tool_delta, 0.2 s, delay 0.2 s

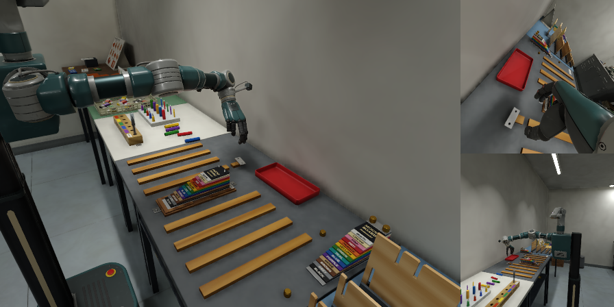R 30 469 1009, 0 100 -1, 40 -1 -92, 62, tips 15 8 125, 23 85 125, 7 86 125, -10 41 65, -22 39 60. Base. Camera 598, 0 47 88, 100 0 0

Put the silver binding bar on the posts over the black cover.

R500500543500500500501t500500500i500500500m500500500r500500500l500500500
